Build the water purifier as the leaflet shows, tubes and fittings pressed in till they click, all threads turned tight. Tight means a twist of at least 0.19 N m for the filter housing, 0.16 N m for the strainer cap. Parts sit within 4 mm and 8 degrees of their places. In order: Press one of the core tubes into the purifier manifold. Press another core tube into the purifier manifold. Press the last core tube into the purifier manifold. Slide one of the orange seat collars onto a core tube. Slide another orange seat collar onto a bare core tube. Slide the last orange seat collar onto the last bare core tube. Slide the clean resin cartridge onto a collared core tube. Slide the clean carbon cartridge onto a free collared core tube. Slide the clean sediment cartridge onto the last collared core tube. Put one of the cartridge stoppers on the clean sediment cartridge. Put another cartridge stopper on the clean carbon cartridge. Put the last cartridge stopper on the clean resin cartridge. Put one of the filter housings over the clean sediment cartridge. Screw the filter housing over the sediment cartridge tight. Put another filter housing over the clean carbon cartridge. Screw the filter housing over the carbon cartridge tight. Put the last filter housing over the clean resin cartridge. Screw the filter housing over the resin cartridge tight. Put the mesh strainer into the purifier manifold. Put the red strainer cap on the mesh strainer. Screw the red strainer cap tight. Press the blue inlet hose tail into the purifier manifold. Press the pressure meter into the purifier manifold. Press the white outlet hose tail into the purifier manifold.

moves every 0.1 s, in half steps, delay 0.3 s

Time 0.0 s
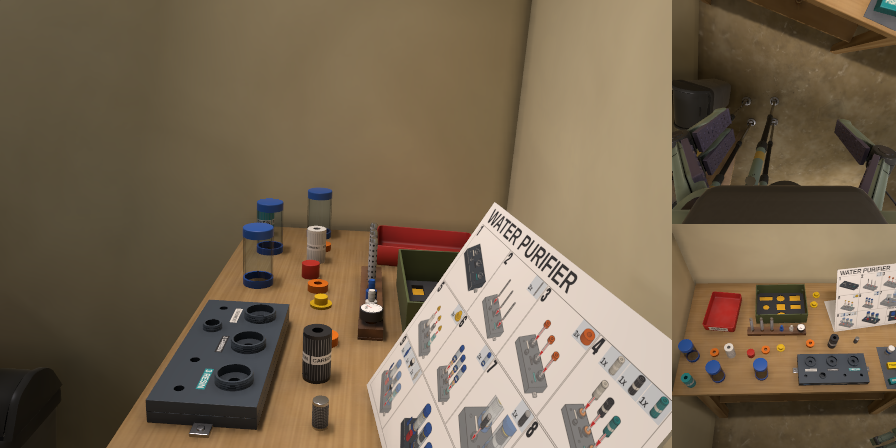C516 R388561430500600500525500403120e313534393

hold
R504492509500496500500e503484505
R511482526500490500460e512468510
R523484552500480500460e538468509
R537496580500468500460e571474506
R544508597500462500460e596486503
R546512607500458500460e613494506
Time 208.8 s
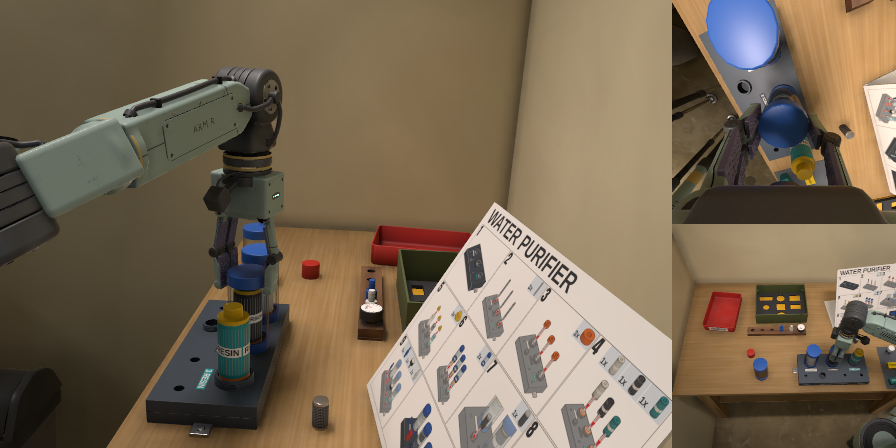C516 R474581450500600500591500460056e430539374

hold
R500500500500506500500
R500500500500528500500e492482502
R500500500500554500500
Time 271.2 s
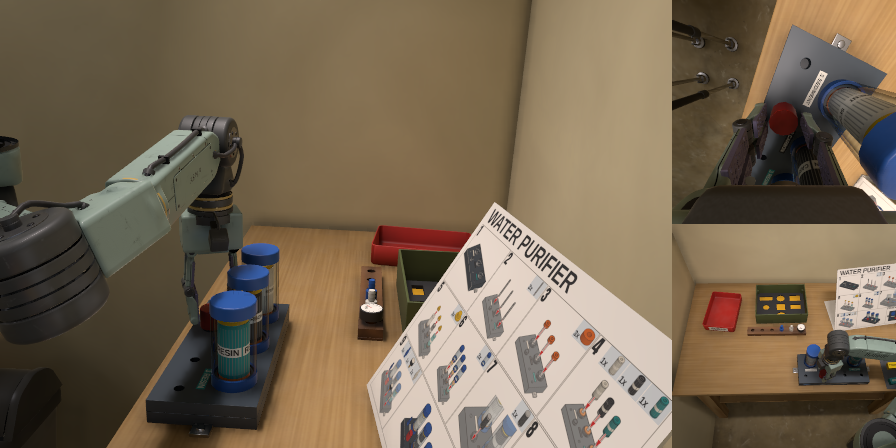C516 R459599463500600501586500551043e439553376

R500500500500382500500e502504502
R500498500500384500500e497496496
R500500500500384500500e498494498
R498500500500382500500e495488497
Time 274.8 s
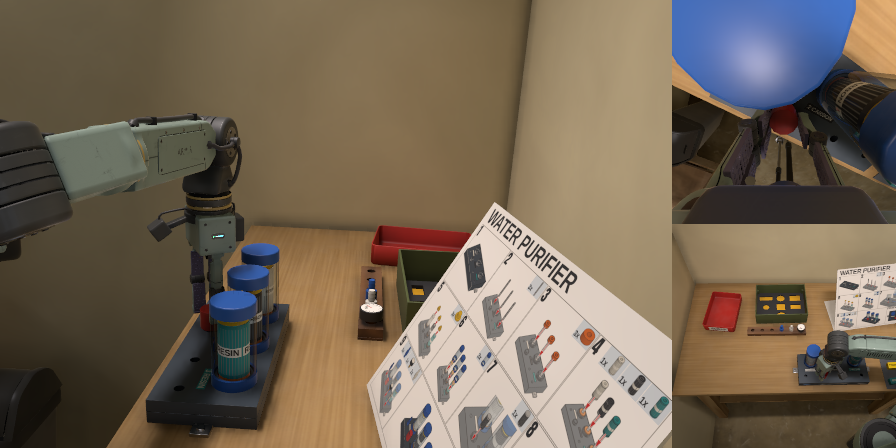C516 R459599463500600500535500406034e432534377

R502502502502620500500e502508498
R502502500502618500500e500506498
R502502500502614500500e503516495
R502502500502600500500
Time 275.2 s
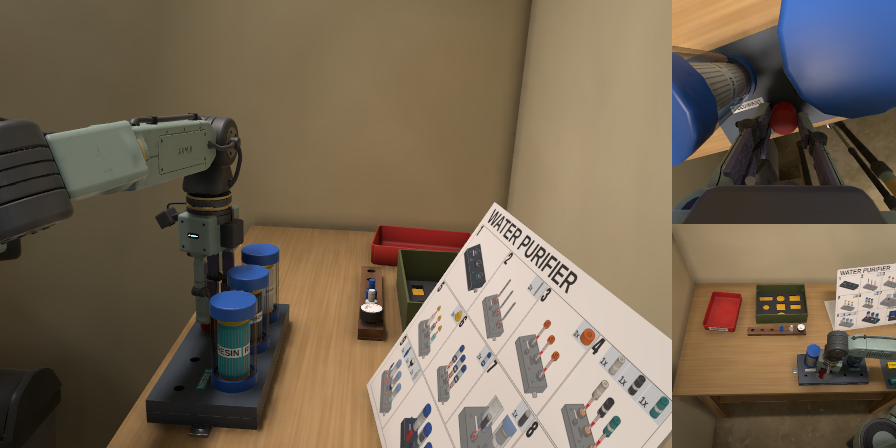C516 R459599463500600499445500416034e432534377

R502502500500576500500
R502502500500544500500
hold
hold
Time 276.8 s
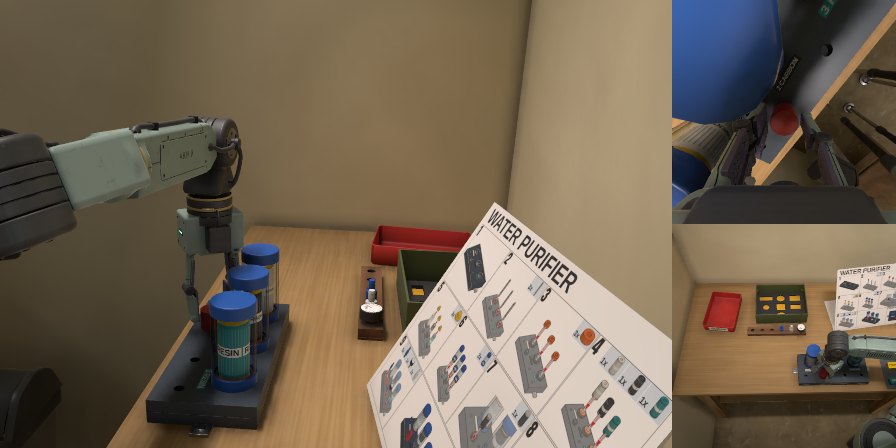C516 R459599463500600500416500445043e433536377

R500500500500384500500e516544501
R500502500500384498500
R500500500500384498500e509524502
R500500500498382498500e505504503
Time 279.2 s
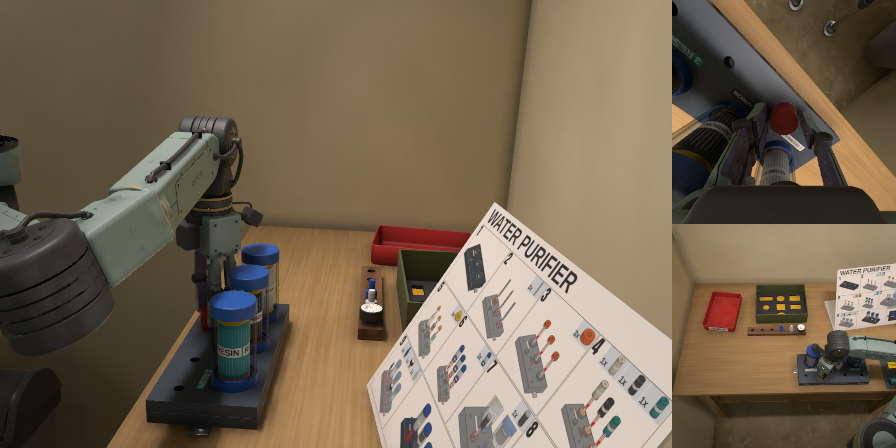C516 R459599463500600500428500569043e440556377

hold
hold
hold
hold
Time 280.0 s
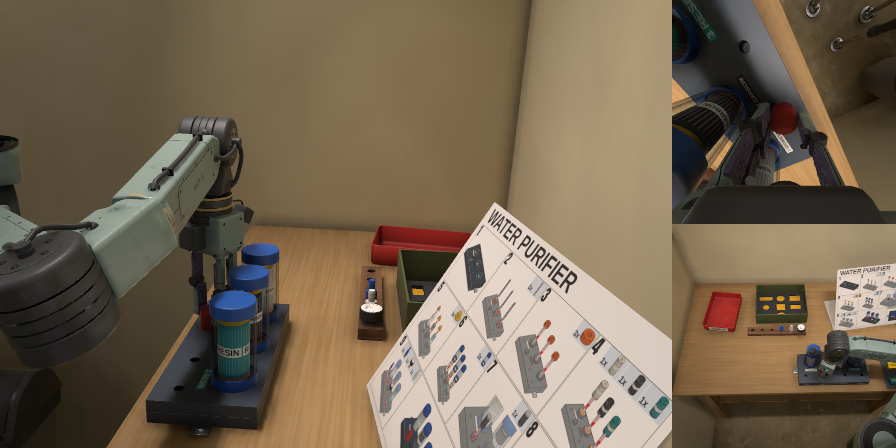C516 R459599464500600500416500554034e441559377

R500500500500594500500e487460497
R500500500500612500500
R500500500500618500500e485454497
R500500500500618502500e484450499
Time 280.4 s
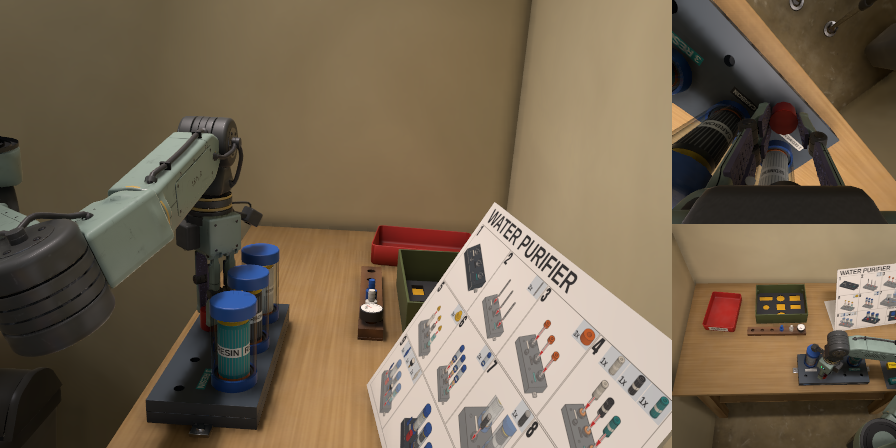C516 R459599464500600501439500579034e440556377

R500500500500618502500
R500500500500618502500e482452502
R500500500500618502500e478446504
R500500500500618500500
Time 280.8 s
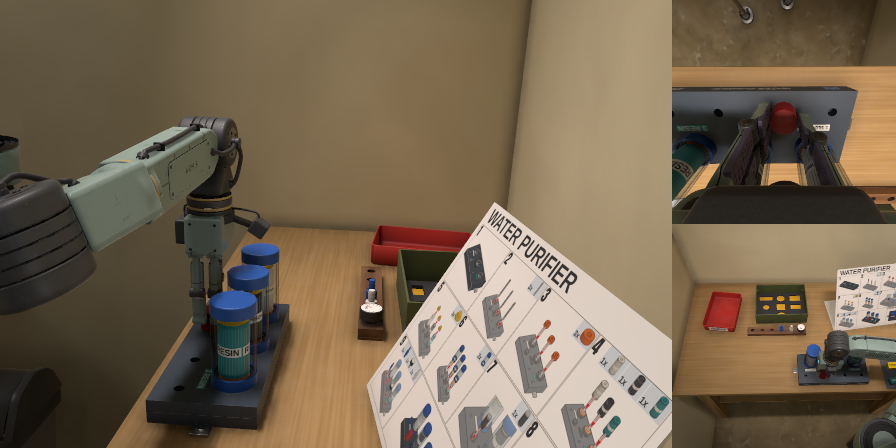C516 R459599463500600500518500598034e436546376

R500500500500618500500e490474502
R500500500500618500500e496490501
R500500500500618502500e502504500
R500500500500620502500e498498500
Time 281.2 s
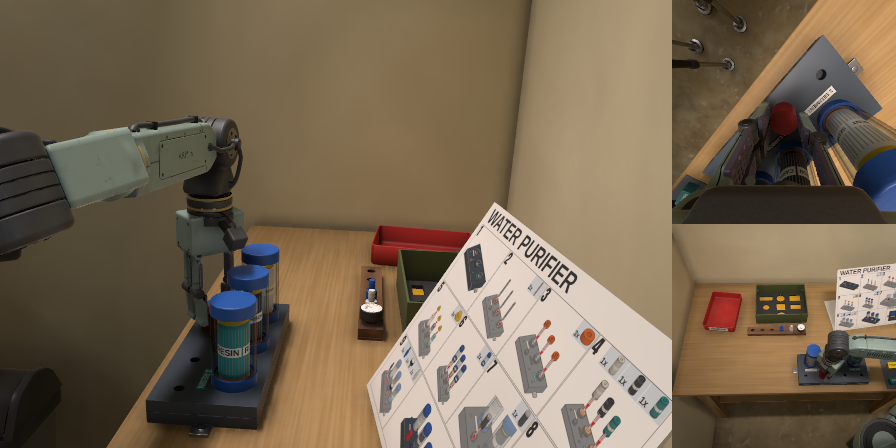C516 R459599463500600500590500544034e432535377

R500500500500618500500e504506499
R500500502500618502500
R500500502500618502500e504504499
R500500502500618500500
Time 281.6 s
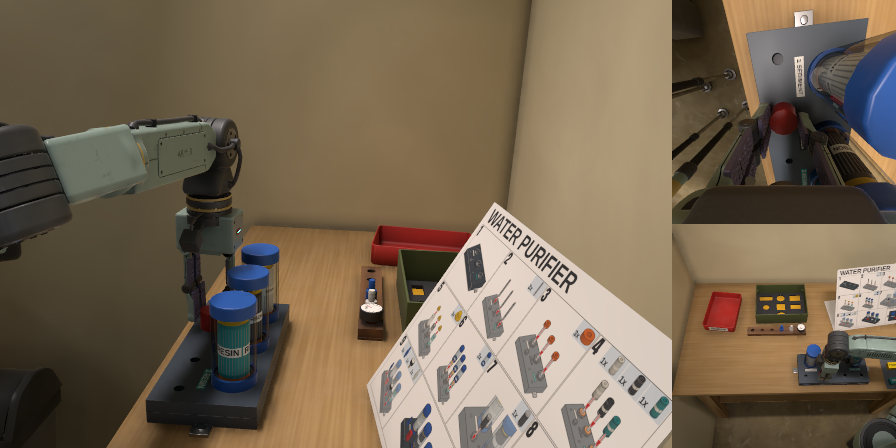C516 R459599463500600500596500473034e432535377

R500500500502618500500e500506498
R500500500502618500500e502510498
R500500502502616500500e504512497
R500500502502618502500e500502500
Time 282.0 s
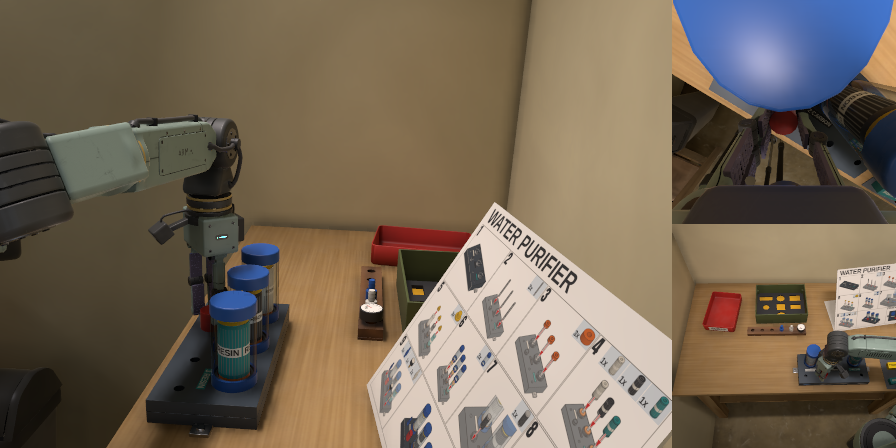C516 R459599463500600500535500406034e432534377

R502500502502616502500e498500500
R502500500502616500500e496500499
R502500500500620500500e497500496
R502500500500610500500
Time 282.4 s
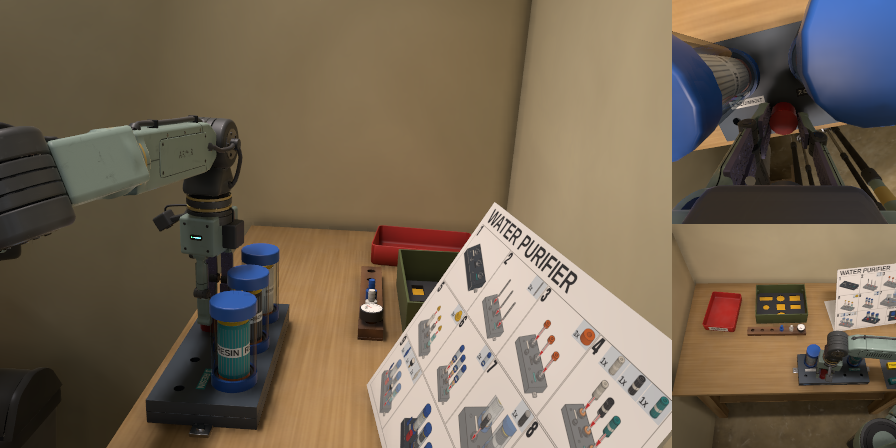C516 R459599463500600500464500407034e433535377

R502500500500590500500
R502500500500560500500
R502500500500530500500
hold
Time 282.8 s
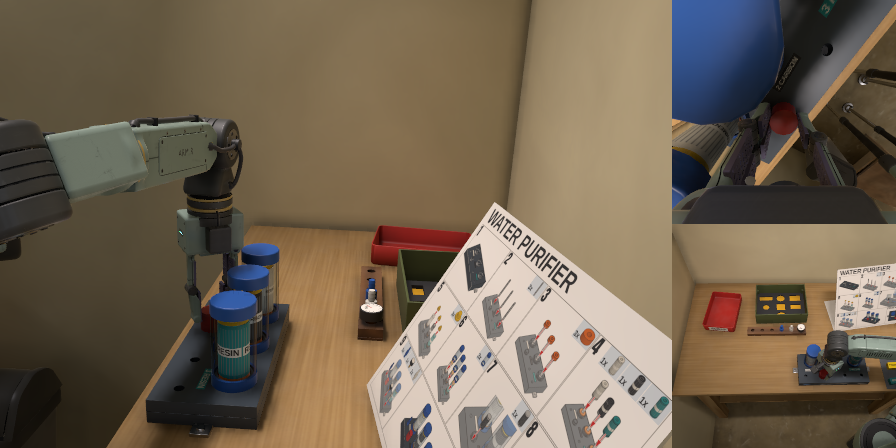C516 R459599463500600500406500466034e431532377

hold
R502500500500500498510
R502500500500500500509
hold
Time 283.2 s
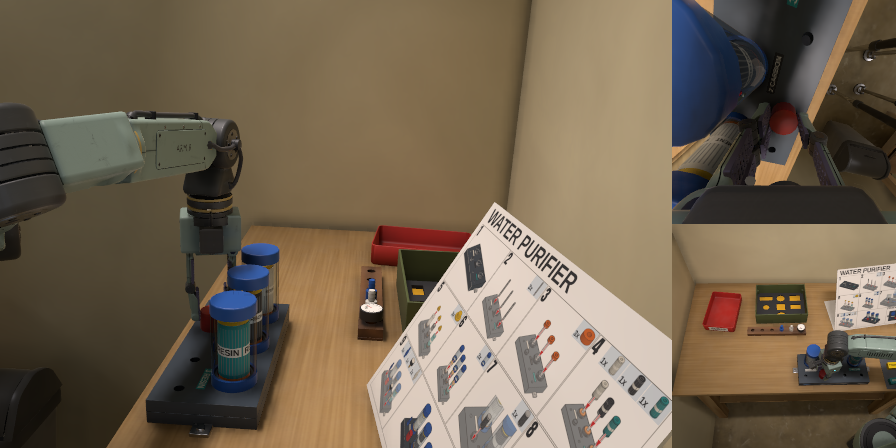C516 R459599463500600500402500478034e431531378

hold
R498500500500494500500
R498500500500472498500
R500500500500444498500
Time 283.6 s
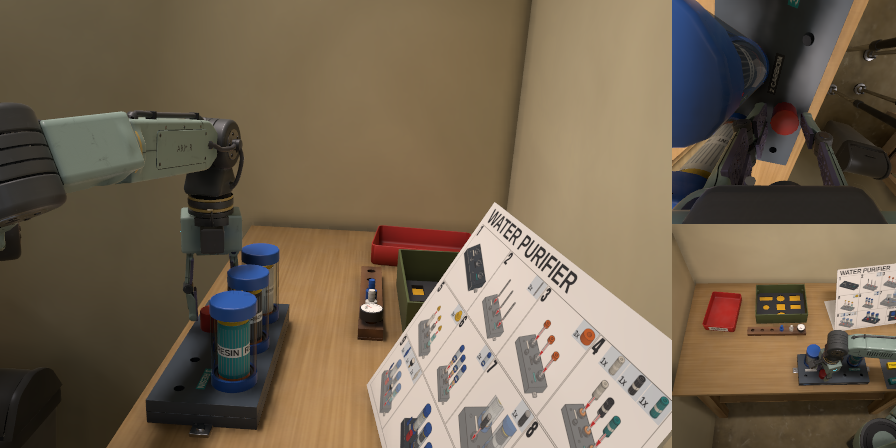C516 R459599463500600500402500479043e431531378

R500500500500418500500
R500502500500400500500e517546494
R500502500500392500500
R500500500500388500500
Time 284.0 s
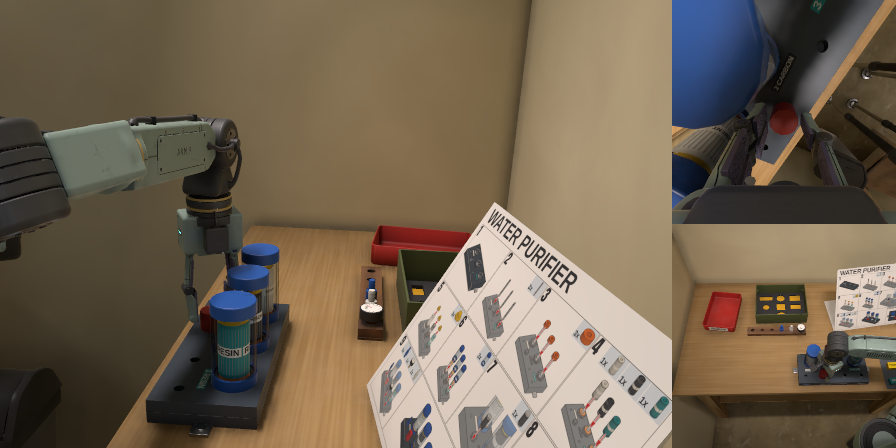C516 R459599463500600500416500446043e433536377

R502500500500386500500e519546502
R500500500500390498500
R500500500500388498500
R500500500500390498500e516542507
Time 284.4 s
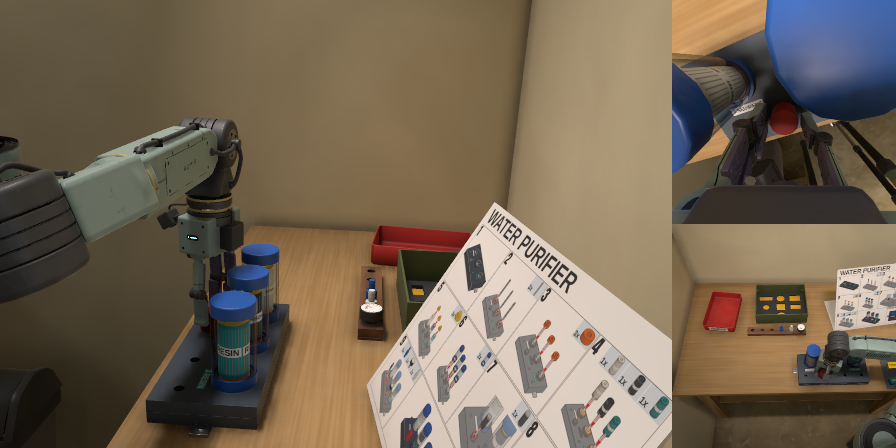C516 R459599463500600501469501405043e435544376

R500502500498388500500e506512501
R500500500498388500500e502496502
R500500500500390498500e500500500
R500500502500388500500e500496498
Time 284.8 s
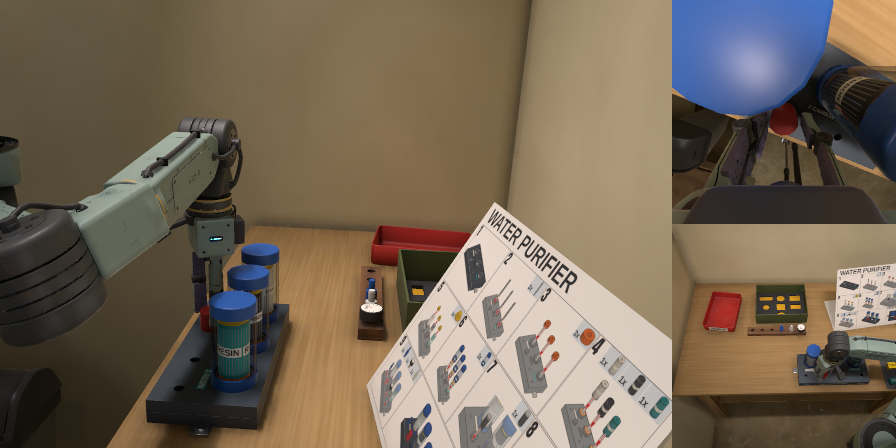C516 R459599463500600501547501412043e438553376

R500500500500404500500e500500500
R500500500500426500482
R500500500500456500500
hold
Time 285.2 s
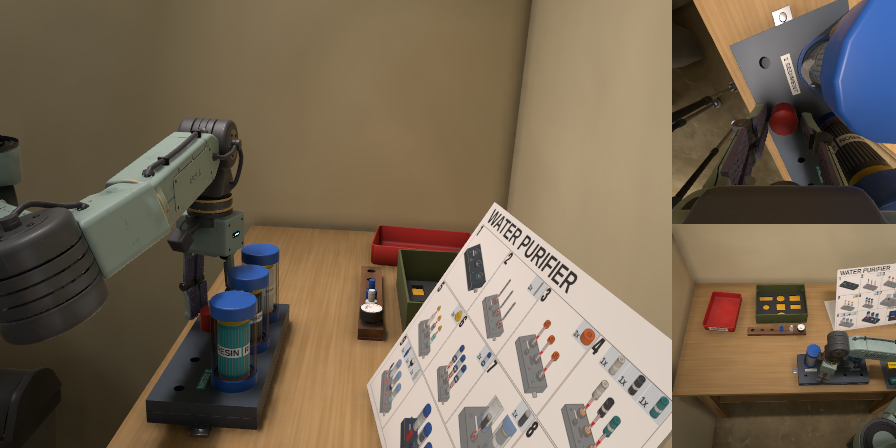C516 R459599463500600500597500476043e439553376

hold
hold
hold
hold
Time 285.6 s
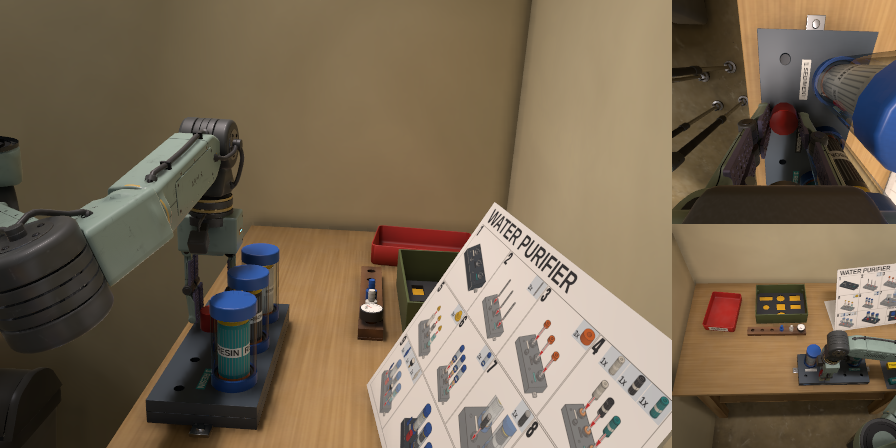C516 R459599463500600500600500496034e439555377

hold
R500500500500504498500
R500500500500528500500
R500500500500556500500e491474498
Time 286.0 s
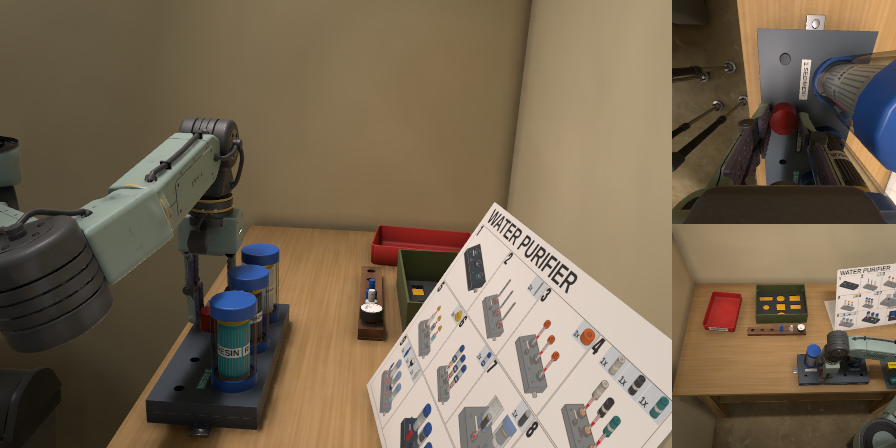C516 R459599463500600500600500495034e439555377

R500500500500584500500
R500500500500602500500e485456497
R500500500500612500500
R500500500500614500500e482450500
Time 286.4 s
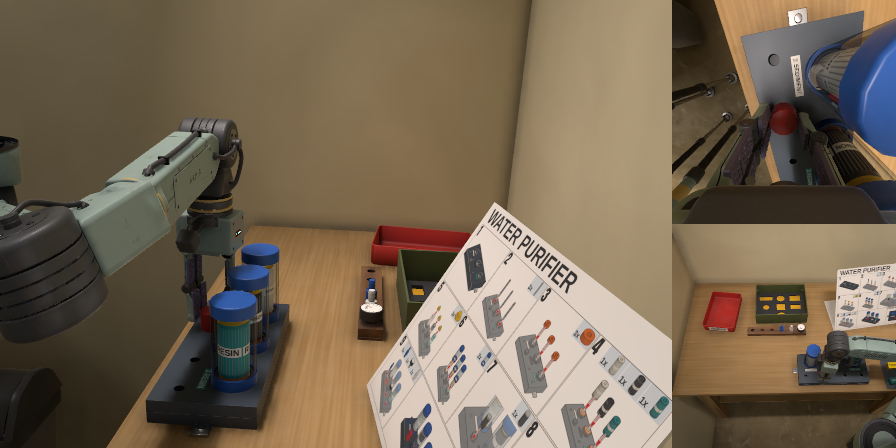C516 R459599463500600500592500461034e438551376

R500500500500616500500
R500500500500614500500e480448504
R500500500500614500500
R500500500500612500500e493480504
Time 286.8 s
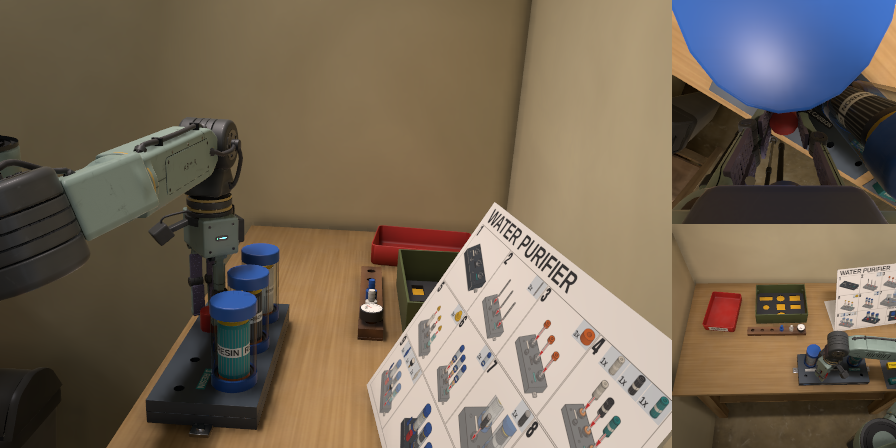C516 R459599463500600500536500407034e434541376

R500500500500614500500
R500500500500612502500e504508499
R500500500500598500500
R500500500500578500500
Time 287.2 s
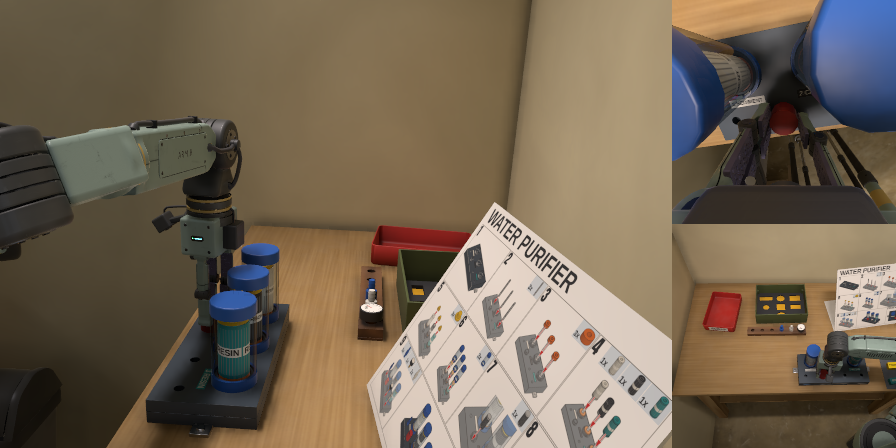C516 R459600463500600500467500406034e432535377

R500500500500546500500
hold
hold
hold
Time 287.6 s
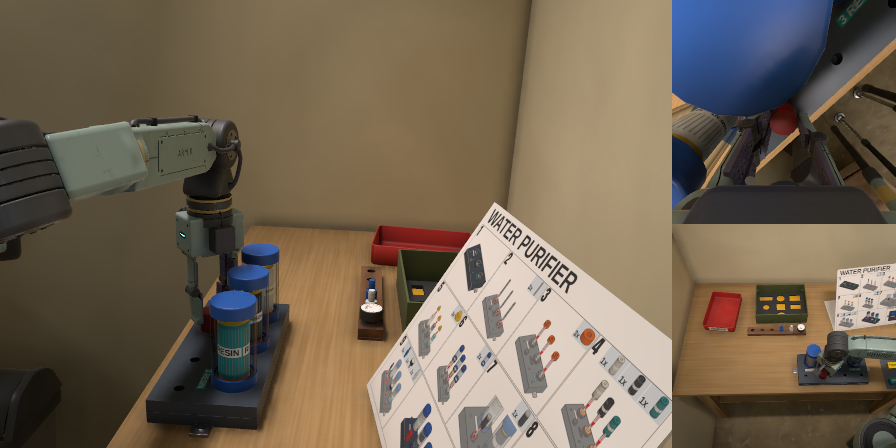C516 R459600463500600500418500443034e432534377

R500500500500502500510
hold
hold
hold
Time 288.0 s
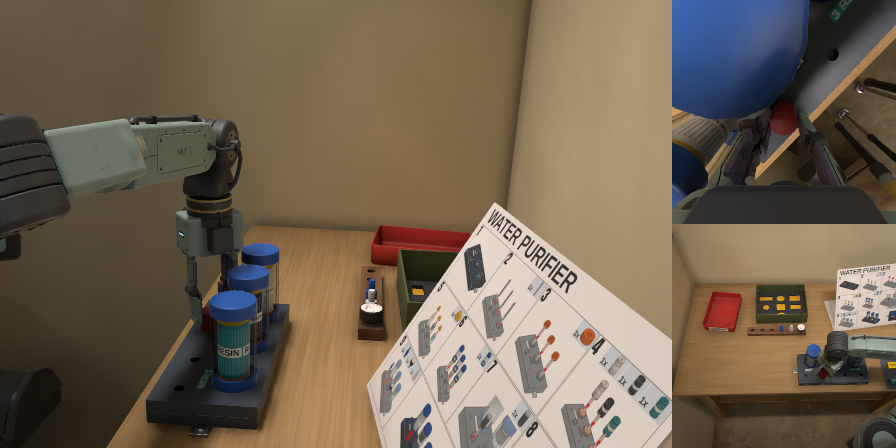C516 R459600463500600500417500445035e432533377

hold
hold
R500478500
R500450502e505512497
R502420502e508512498
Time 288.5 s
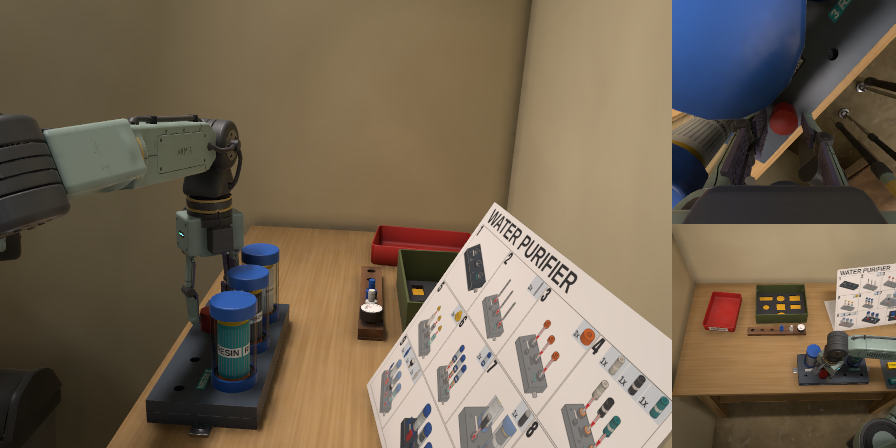C516 R459600463500600500416500445044e431533377

R504402501
R511390504
R519390512500498500484
R539402523500496502500
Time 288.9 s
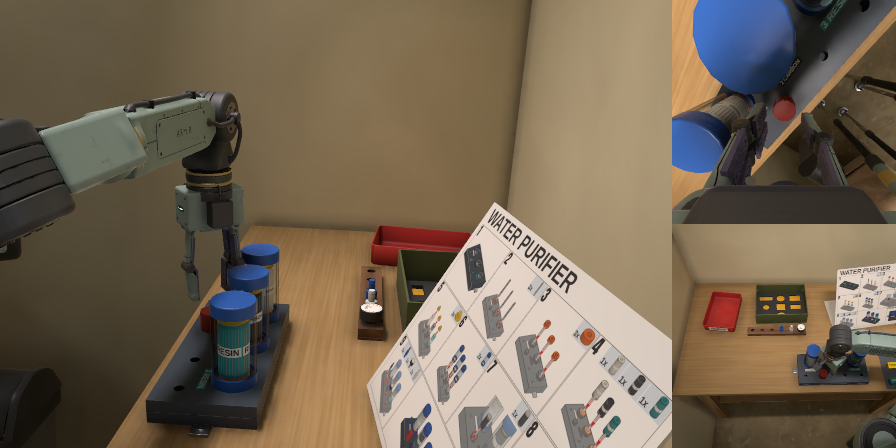C516 R459588464501600500416501446044e432534377

R562418532498496502500
R583452544498494500500
R595490554500492498500
R601520557500490498500e563502567
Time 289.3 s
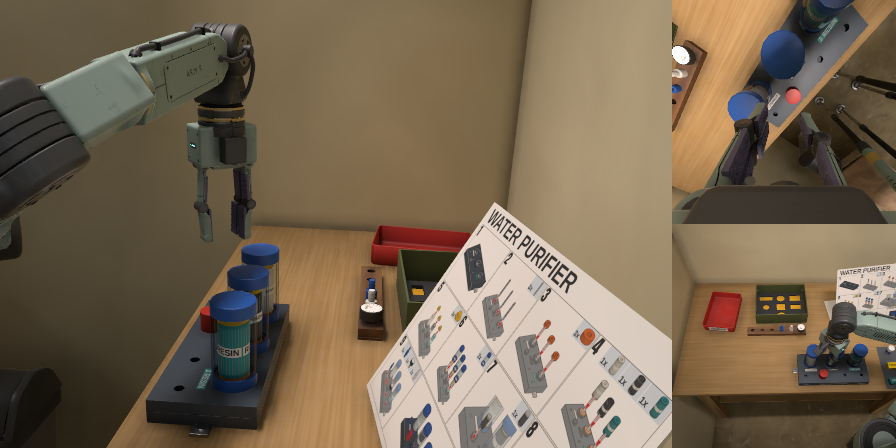C516 R465566467500600501417500444037e434527382

R599536555500490500500e560510565
R597542556500492498500
R593548555500492498500
R591552557500490498500
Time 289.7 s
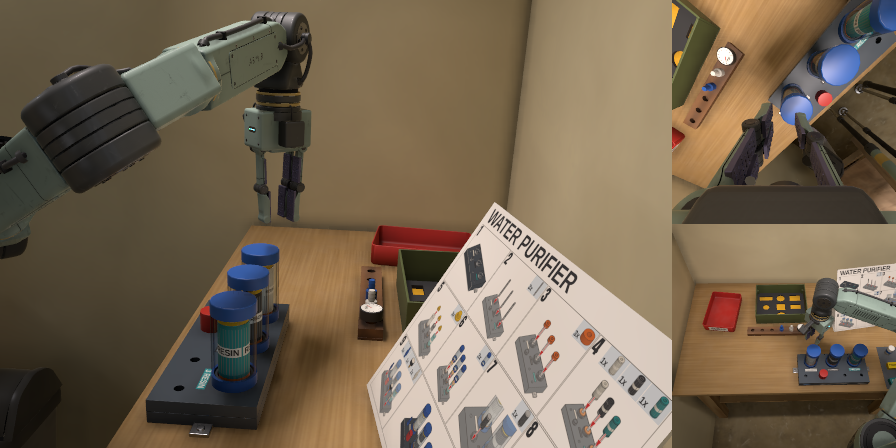C516 R484565477499600500420499440028e446524395

R590558559502488498500
R583560559501488496500e543532571
R575564556501488496500
R563560548500488498500
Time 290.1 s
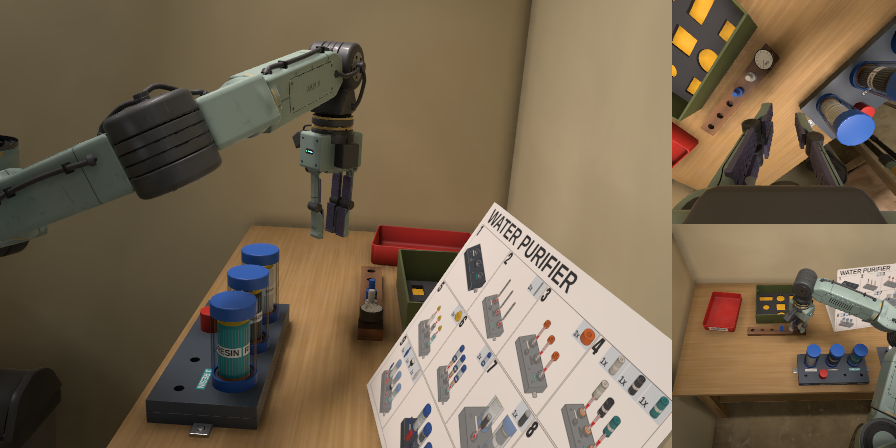C516 R505576490498600500425499434028e461532413

R549556539500490498500
R532544526
R520532516
R509520506502498498500
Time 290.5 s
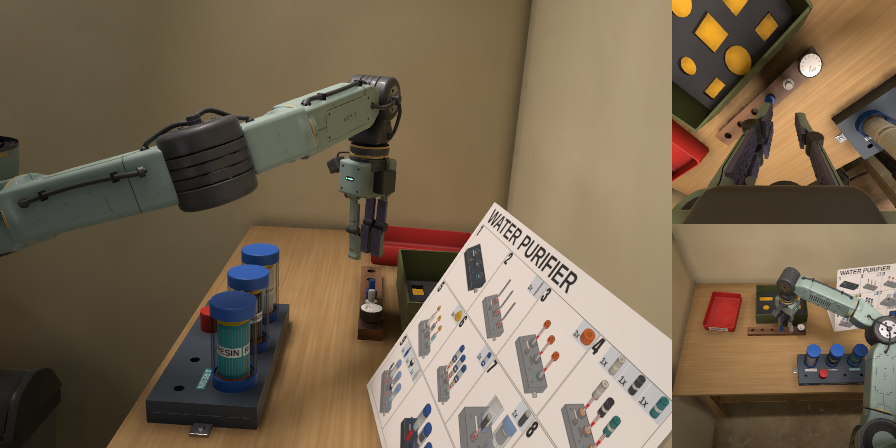C516 R517586499498600500430499429028e466537424

R505512503
hold
hold
hold
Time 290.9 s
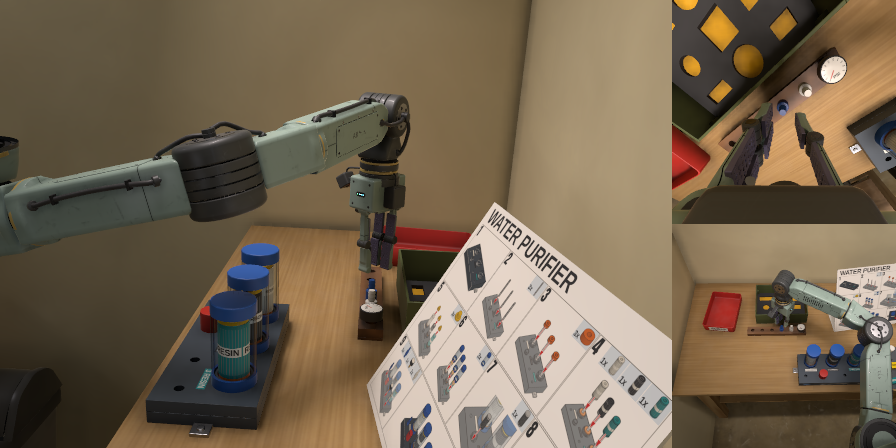C516 R521592502500600500431500427028e469542428

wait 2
R500516502
R500530502e502508500
R500540502e502510498
R500536500
R498528500
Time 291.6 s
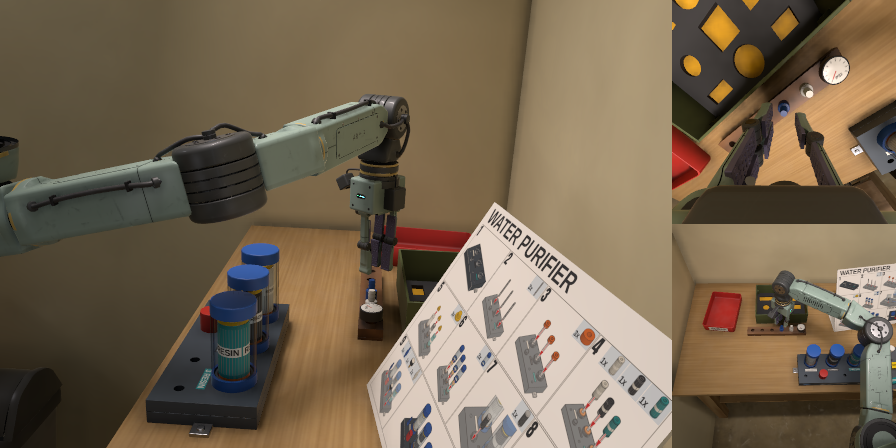C516 R521593502500600500431500427028e469542428

R500520498
R500510500
hold
hold
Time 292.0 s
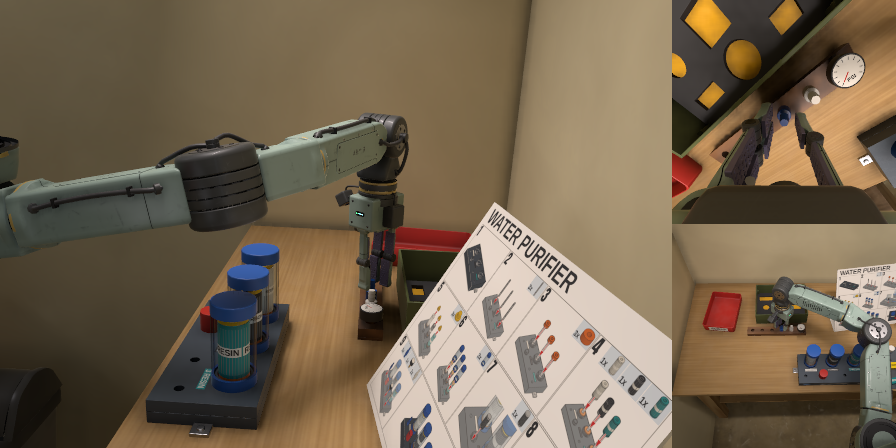C516 R521601502500600500431500427028e469545428

R500500500500500500472
hold
hold
hold
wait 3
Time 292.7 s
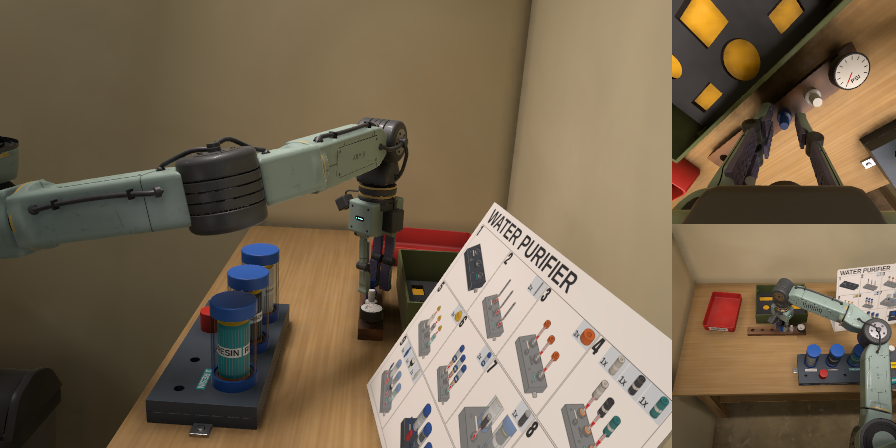C516 R521602502500600500431500427028e470546428

hold
hold
hold
hold
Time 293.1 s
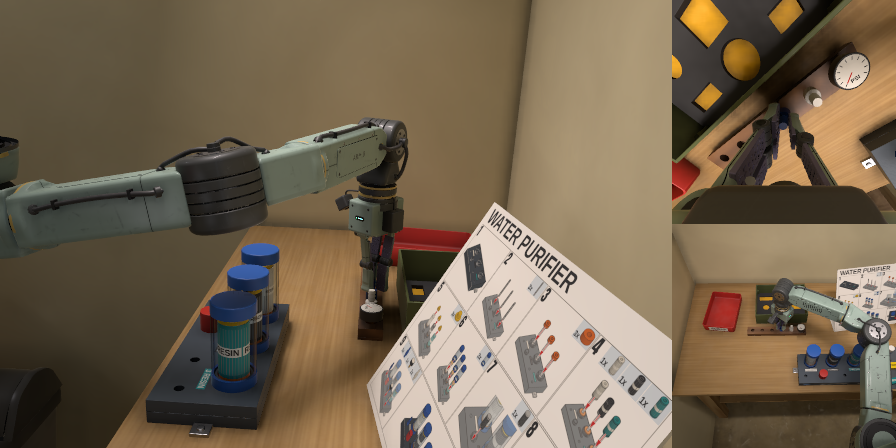C516 R521602502500600500431500427009e470546428

hold
hold
hold
R500478500
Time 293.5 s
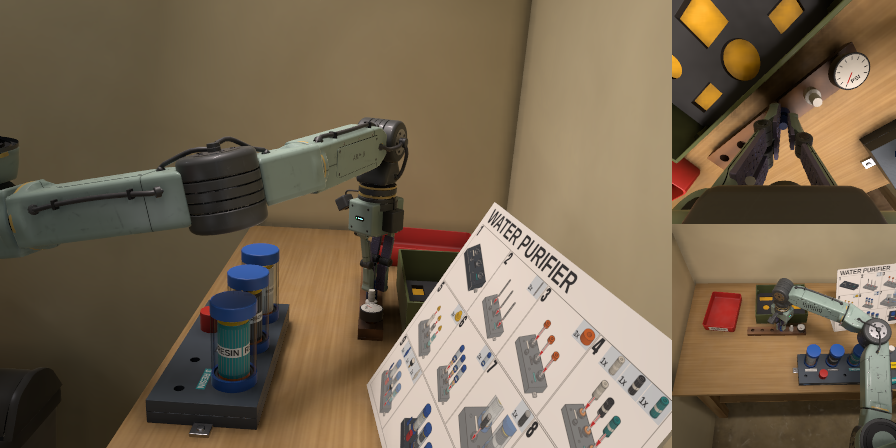C516 R521602502500600500431500427008e470546428

R500450500
R496418499500498500500
R489402496498494500500e487450507
R473396489498488500500e480444494
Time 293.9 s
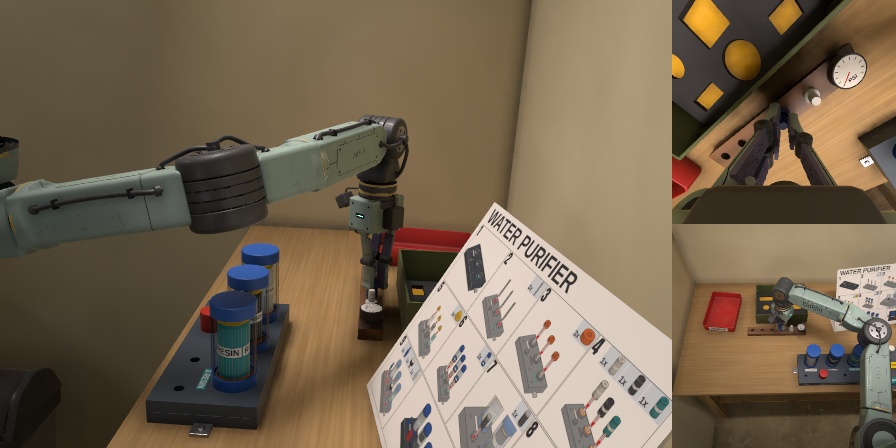C516 R521597502500600500431500427008e469544428

R456398484500480500500e478446480
R434414477500470500500
R419434474500464500500
R412456469498460502500
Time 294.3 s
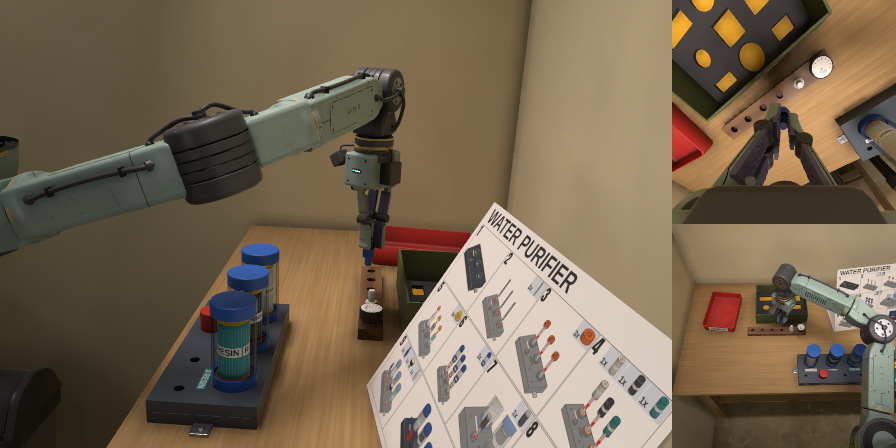C516 R517580501500600500436500423008e467536428

R412472469498460502500e475488448
R410480469498458502500e473492446
R410482469500460502500e476498450
R410482469501460504500e478504453
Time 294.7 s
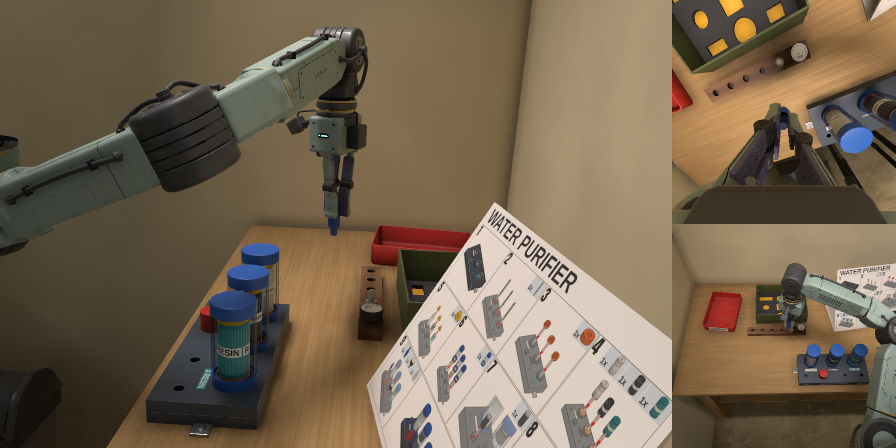C516 R498566494501600500461500408008e460529415

R410484467498458502500e479506455
R412490469498460502500e481510459
R412500471498460502500e484516460
R417526472500462502500e488528460
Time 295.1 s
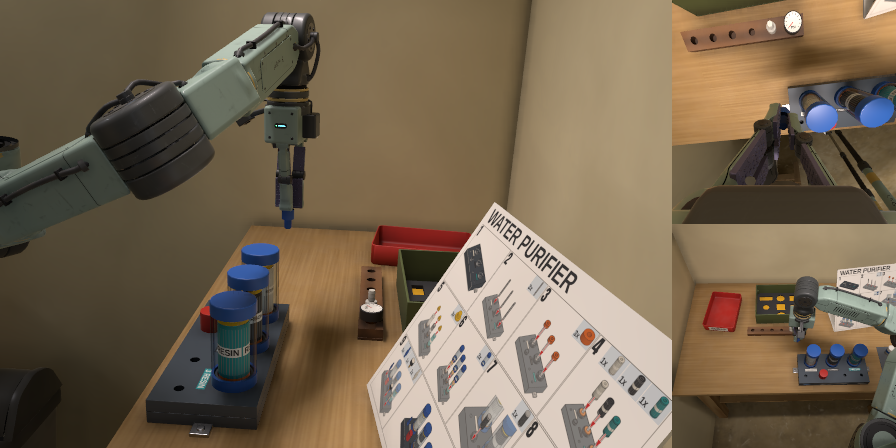C516 R482563489501600500485501401008e456528407

R425556474500466502500
R450586484500478502500e489534464
R476602493498488502500e486518472
R493596497e492516481
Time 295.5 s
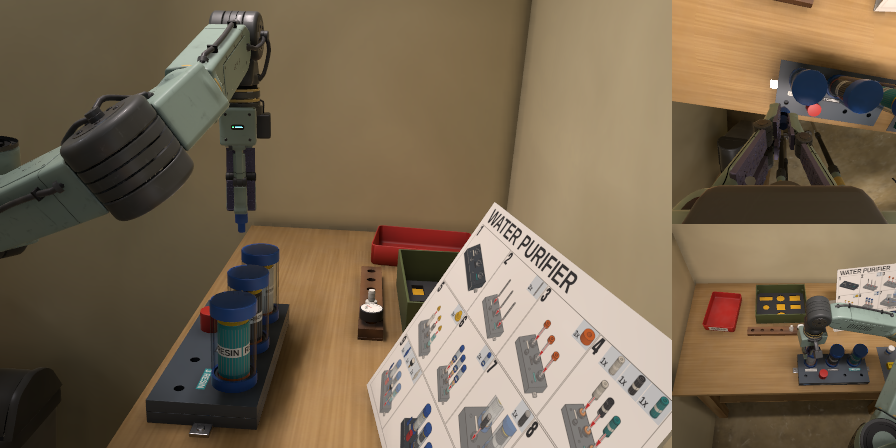C516 R463567482502600500515500401008e452534397

R498576498
R498554500502500502500
R498534500
R500520500
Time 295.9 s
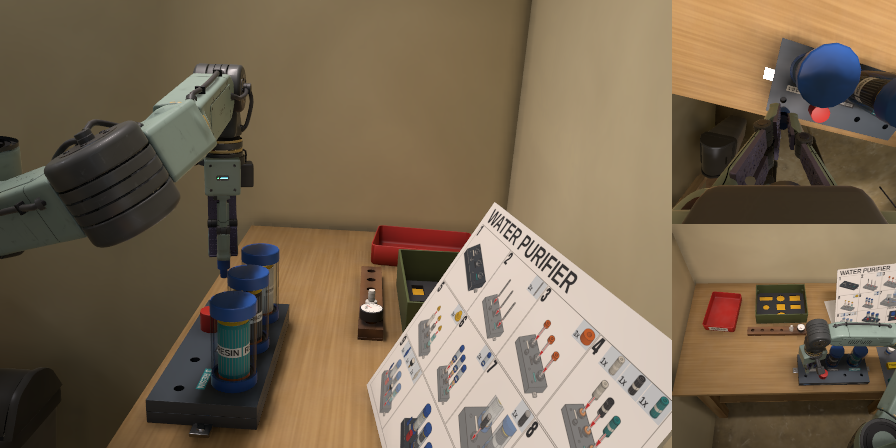C516 R460586481500600499520499402008e451538393

R500512500
hold
hold
hold
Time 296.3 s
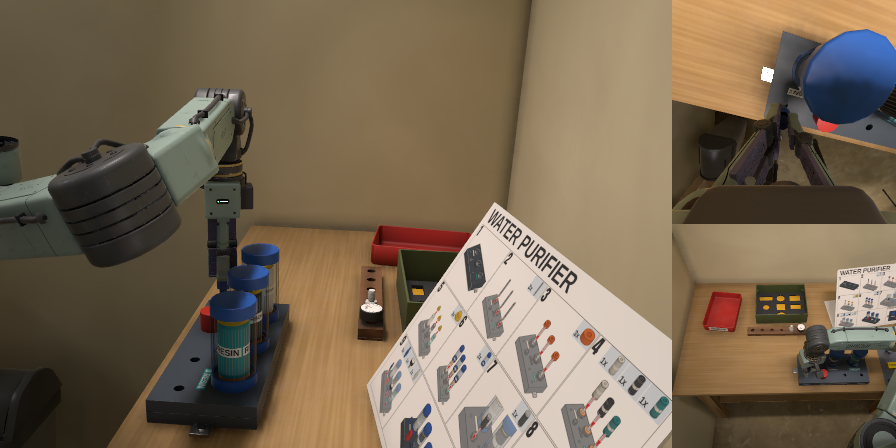C516 R460591481500600500520500402008e451541392

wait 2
R500510500500500498500
R498520498
R498524498
R500522500
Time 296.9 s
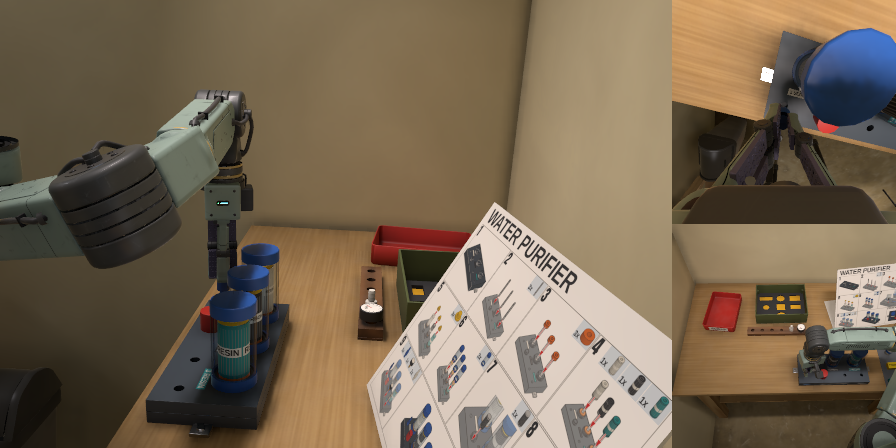C516 R460592481500600500520500402008e451541392

R500520500
R500520500
R500520500
R500520500
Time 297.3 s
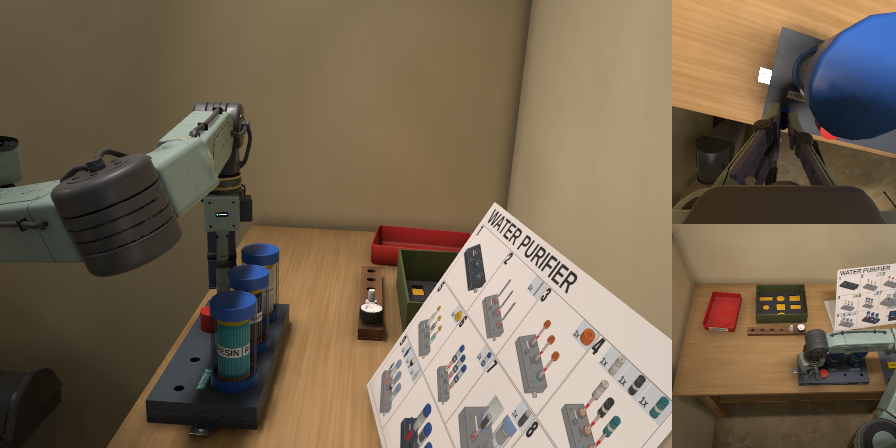C516 R460597481501600500520500402008e452544392

R500518500
R500520500
R500522500
hold
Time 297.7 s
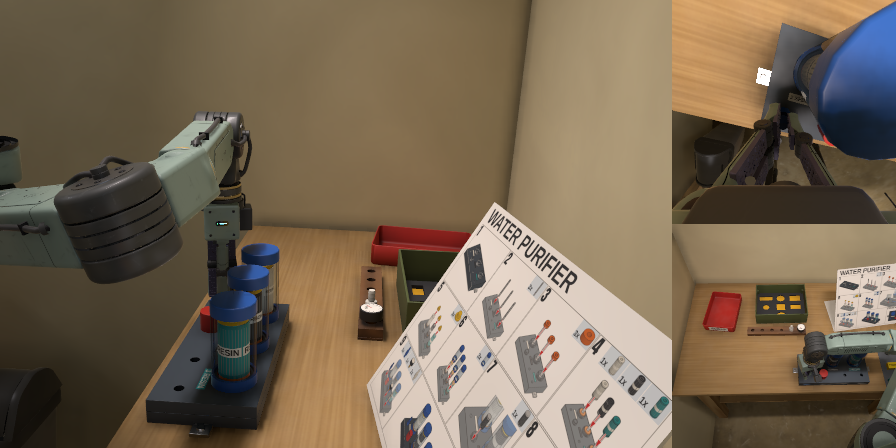C516 R460599481501600500520500402008e452545391

hold
R498514500e498496498
R498508500e498496498
R498500500
R498496500
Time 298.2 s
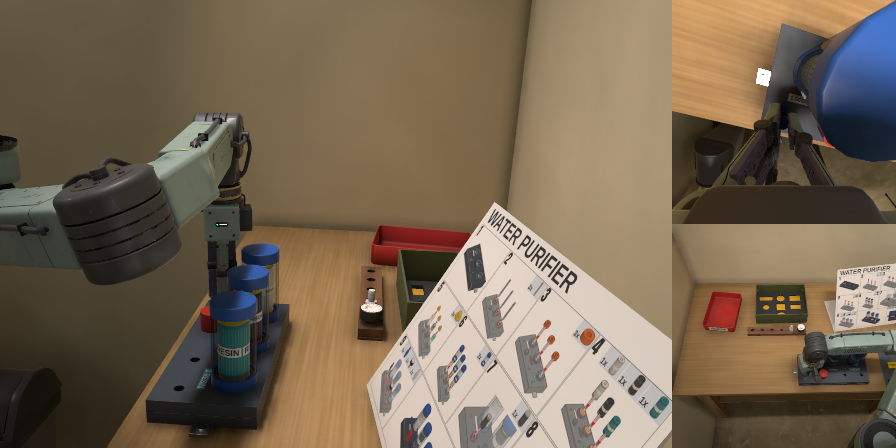C516 R460600481501600500520500402008e452545391

R498494500
hold
hold
R498494500500500500518
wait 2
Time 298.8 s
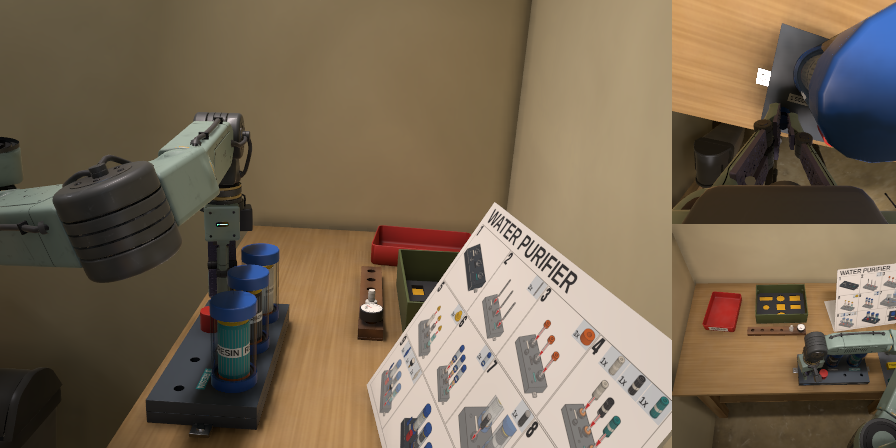C516 R460600481501600500520500402008e452545391

hold
hold
hold
hold
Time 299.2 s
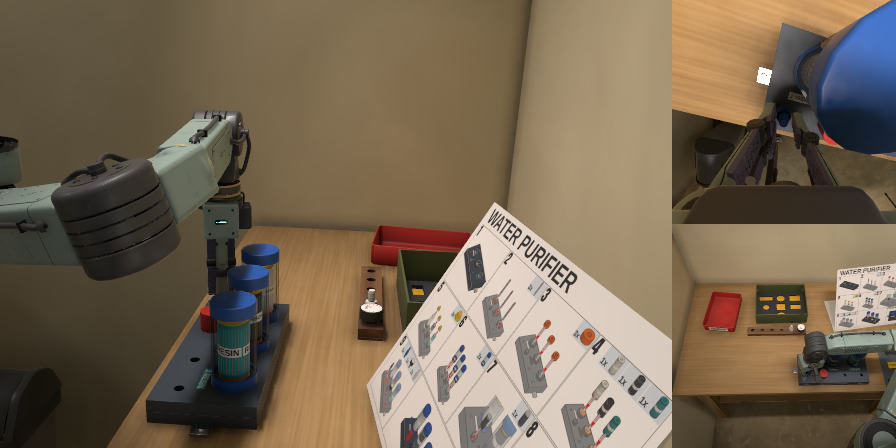C516 R459599481501600500520500402024e452544391

hold
R500478500
R500452500
R502422500500498500500
R506406499500494500500e491458506
R515394495500484500500
